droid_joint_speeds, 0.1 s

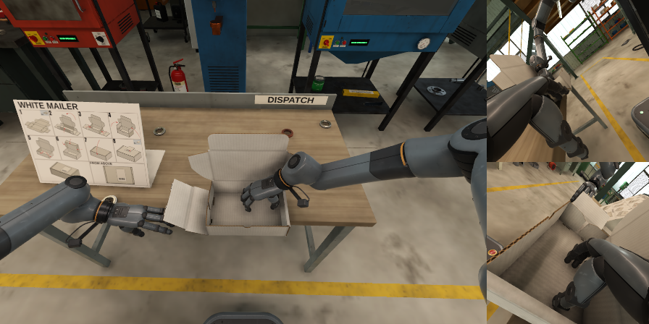R joints 76 50 -119 89 -21 20 82, 473 -57 818, 1 0 -100, 1 100 0, 65, tips 16 4 124, 27 85 124, 6 87 124, -16 88 121. L joints 4 67 -29 92 134 -68 -105, 387 277 821, 1 -45 -89, 1 89 -45, 96, tips 17 13 122, 29 -106 123, 6 -106 125, -18 -107 121. Torso joints 715. Base. Head 0 50. Camera 123 1 1466, 65 0 -76, 0 -100 0

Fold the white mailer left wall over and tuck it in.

[0.05, 0.03, -0.02, 0.05, -0.01, 0.00, 0.03, 0.33, 0.000, 0.000, 0.000, 0.000, 0.000, 0.000, 0.000, 0.000, 0.000, 0.000, 0.000, 0.000, 0.60, 0.19, -0.40, 0.28, -0.18, -0.11, 0.31, 0.00, -0.001, -0.011, 0.010, 0.001, 0.025, 0.014, 0.000, 0.013, -0.004, 0.001, 0.015, 0.002, -0.017, 0.000, 0.000, 0.00, 0.00, 0.00]
